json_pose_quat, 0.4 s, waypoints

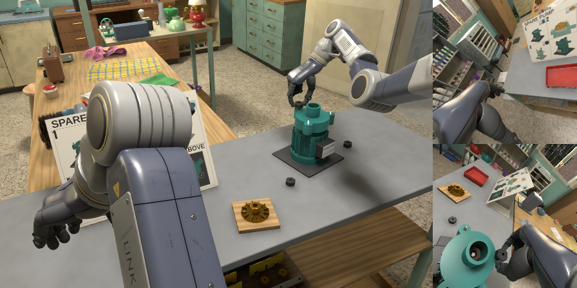R 486 -574 182, 1 0 -100, 78 63 1, 14, tips 16 27 124, 16 67 125, 7 45 62, -10 42 56, -22 42 51. L 513 239 329, 0 0 -100, -100 -3 0, 96, tips 15 12 123, 21 -106 124, 4 -106 125, -13 -107 122, -28 -104 102. Base. Camera 224 432 667, 42 -73 -53, -88 -47 -4
{"right": {"position": [0.486, -0.574, 0.182], "rotation": [0.005, 0.433, 0.901, 0.001], "gripper": 0.014, "thumb": [0.016, 0.027, 0.124], "index": [0.016, 0.067, 0.125], "middle": [0.007, 0.045, 0.062], "ring": [-0.010, 0.042, 0.056], "little": [-0.022, 0.042, 0.051]}, "left": {"position": [0.513, 0.239, 0.329], "rotation": [0.001, 0.718, -0.696, -0.002], "gripper": 0.096, "thumb": [0.015, 0.012, 0.123], "index": [0.021, -0.106, 0.124], "middle": [0.004, -0.106, 0.125], "ring": [-0.013, -0.107, 0.122], "little": [-0.028, -0.104, 0.102]}, "base": [0.000, 0.000, 0.000]}

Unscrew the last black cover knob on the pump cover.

{"right": {"position": [0.485, -0.573, 0.186], "rotation": [0.000, 0.749, 0.663, 0.004], "gripper": 0.015, "thumb": [0.015, 0.026, 0.124], "index": [0.015, 0.067, 0.125], "middle": [0.007, 0.044, 0.063], "little": [-0.021, 0.041, 0.051]}, "left": {"rotation": [0.001, 0.717, -0.697, -0.001]}}
